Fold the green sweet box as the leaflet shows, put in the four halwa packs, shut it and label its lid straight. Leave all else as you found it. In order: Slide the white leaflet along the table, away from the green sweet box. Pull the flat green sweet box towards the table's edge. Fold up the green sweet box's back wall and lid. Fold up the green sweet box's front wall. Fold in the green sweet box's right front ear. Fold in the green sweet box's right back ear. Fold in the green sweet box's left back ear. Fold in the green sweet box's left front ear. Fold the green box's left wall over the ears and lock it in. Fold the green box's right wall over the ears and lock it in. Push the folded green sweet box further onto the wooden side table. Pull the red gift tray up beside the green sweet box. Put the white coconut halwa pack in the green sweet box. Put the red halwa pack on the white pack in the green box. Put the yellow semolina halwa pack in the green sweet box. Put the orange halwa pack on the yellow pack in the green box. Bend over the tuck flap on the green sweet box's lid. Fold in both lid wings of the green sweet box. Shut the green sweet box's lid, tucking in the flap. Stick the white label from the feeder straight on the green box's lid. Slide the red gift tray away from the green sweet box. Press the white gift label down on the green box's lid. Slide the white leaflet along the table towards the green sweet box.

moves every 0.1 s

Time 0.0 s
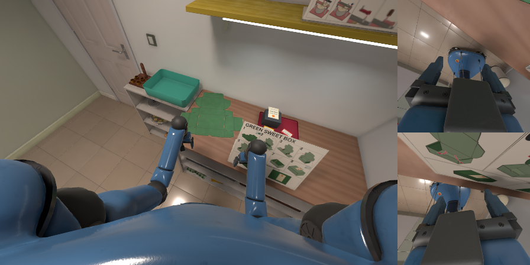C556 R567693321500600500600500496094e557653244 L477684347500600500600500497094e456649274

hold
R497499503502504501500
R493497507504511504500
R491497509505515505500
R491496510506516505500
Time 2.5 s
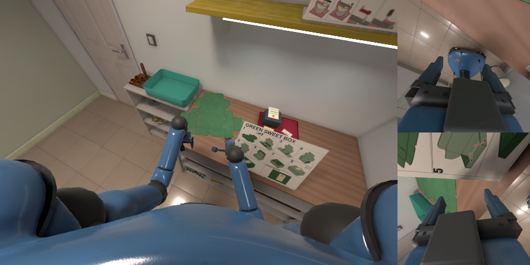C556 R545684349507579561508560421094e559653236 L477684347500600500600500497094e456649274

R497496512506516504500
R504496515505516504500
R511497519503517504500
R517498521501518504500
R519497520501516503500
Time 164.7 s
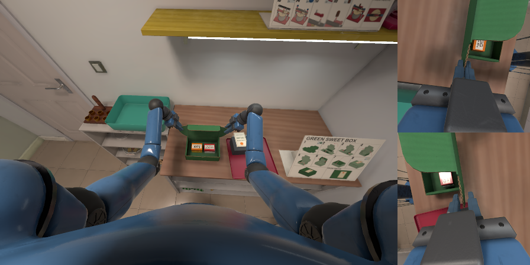C556 R544678374450587506503495600022e563639292 L472678375549587498497500400006e447639298

hold
R500500500500500500494
R500500500
hold
hold
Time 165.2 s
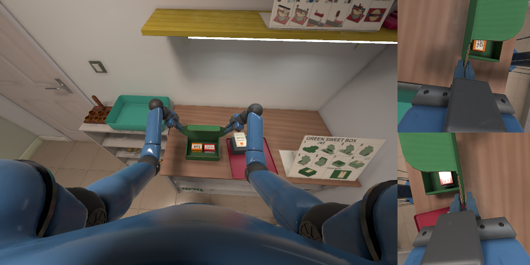C556 R544678374450587506503495600016e563639292 L472678375549587498497500400006e447639298

R500499499500500500494
hold
R500500500500500500497
R500500500
R500500500500500500497
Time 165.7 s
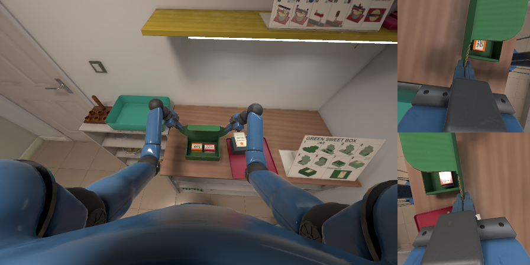C556 R544678374450587506503496600006e563639292 L472678375549587498497500400006e447639298

hold
hold
R500500499500500500504
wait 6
R499500498499508500500 L501499498500492500500
R498499496498516500500 L501499496500483500500
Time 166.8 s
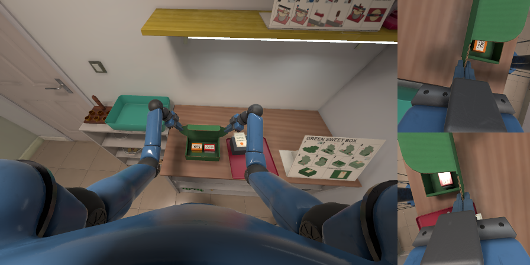C556 R544677373451587509512497599006e563640290 L472677375549587502505500400006e447639296

R498499494498518500500 L502499494500481500500
R497499495498519500500 L502499494500481500500
R497500495498519501500 L503499495500481500500
R496500495498519501500 L503500495500481500500
R495500495499519500500 L504500495500481500500
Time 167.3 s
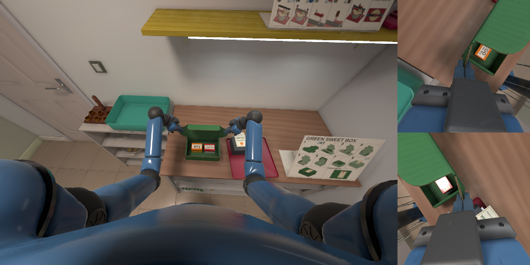C556 R543677371456587522546500589006e561645281 L473677372545587520541500409006e448646285

R494499495500519500500 L505500494500481500500
R493499495500519500500 L506499494500481500500
R493499495500519500500 L507499494500481500500
R493500494500519500500 L507500494501481500500
R494500495501519500500 L506500494501481500500
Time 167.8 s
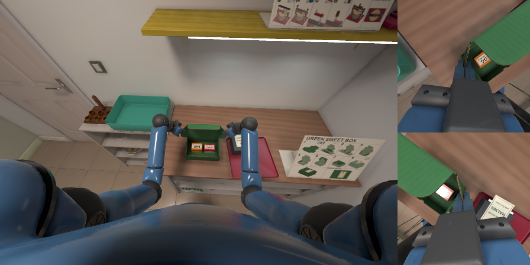C556 R541677368468587536575500566006e558649271 L475677369534587535571501430006e450650274

R493500495502518500500 L506500494501482499500
R492500495502518501500 L507501495502482499500
R492501495502519501500 L507501495502481500500
R492501496503519500500 L507502494502481500500
R493501496503519500500 L507503495502481500504
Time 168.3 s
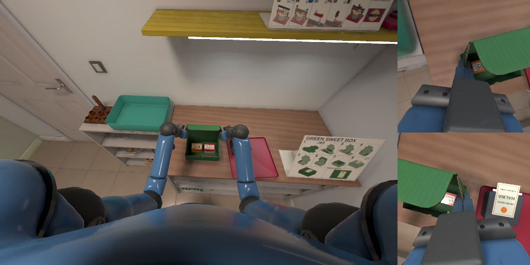C556 R537678365483585549594498535006e555652262 L478677367520585549591502459003e452652265

R493501496503518501500 L507503495502482500500
R493501497504516501500 L506504495503484499500
R493502496505515501500 L506504495504486498500
R493502496505515501500 L506505495505486498500
R494502496505514501500 L506505495505486498500
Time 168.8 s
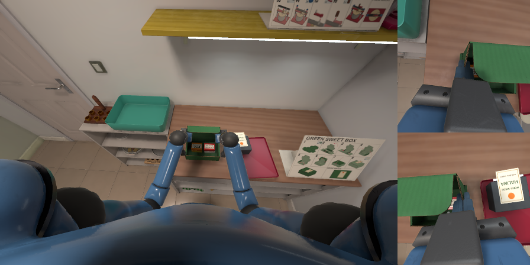C556 R534678363498581559600499505003e554653254 L481678364505580560599502489002e452653257

R494502497506514502500 L506504496504487498500
R495504497506513501504 L505505496505487498500
R497506495508508500500 L503507494507492498500
R498508492511503500500 L501509492511498499500
R499509490513500499500 L500510490512500500500
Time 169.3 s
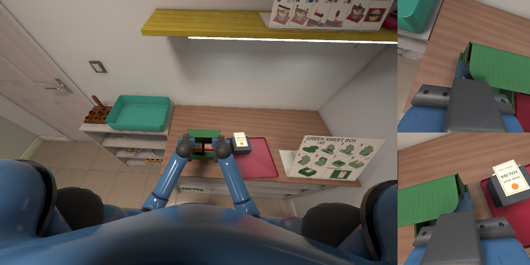C556 R532681359506569572599502490002e557653245 L482681360498568573600499504002e449653249

R500509490513500498500 L499510490512500500500
R500509492512500498500 L499510492512500500500
R500508493511499498500 L499510493511501500500
R500508493511499498500 L499510493511501500500
R500508493511499498500 L499510493511501500500
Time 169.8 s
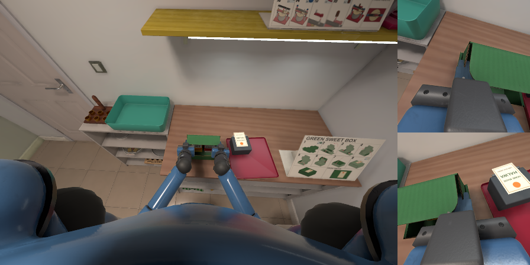C556 R533686354506549587600503492002e562652232 L482685356499549587600498502002e442652237

R500509494511499498500 L499511493511501500500
R500509495510499498500 L498511494511501500500
R500508495510499498500 L498511494510500500500
R499508496509500499500 L499510494509500500500
R499505497505500499500 L500507496505500500500
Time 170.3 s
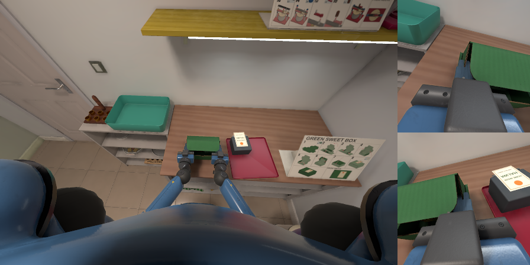C556 R533690352505531595600503494002e565651228 L482690353500530595600498500002e439651233

hold
R499500500500500500500
hold
hold
R500499500499500499512
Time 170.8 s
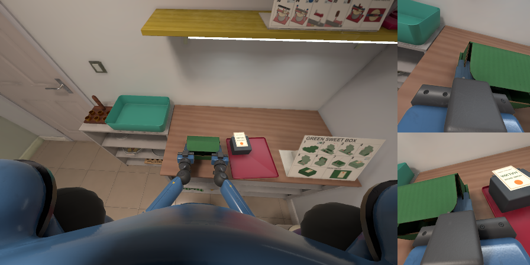C556 R533691352505530595600503494002e566651228 L482690353500530596600498500002e439651233

hold
hold
hold
hold
hold
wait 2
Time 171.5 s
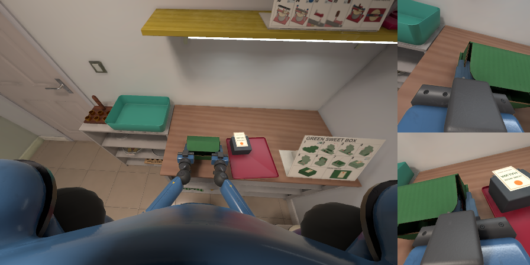C556 R533690352505530595600502494014e566651227 L482690353500530596600498500002e439651233

R500499497
R499495483
R498490469
R500491473
R503495486499498498500
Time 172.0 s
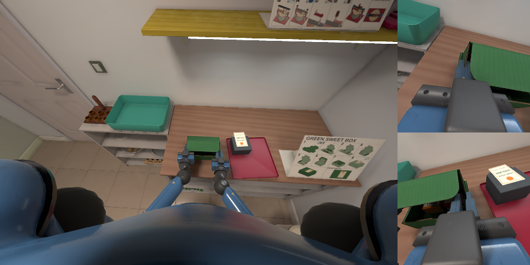C556 R532687341505531595600501495014e572649222 L482690353500530596600498500002e439651233

R508497494495494494500
R513497497492492491500
R515497498492491491500
R514496498492491491500
R514496497492491490500
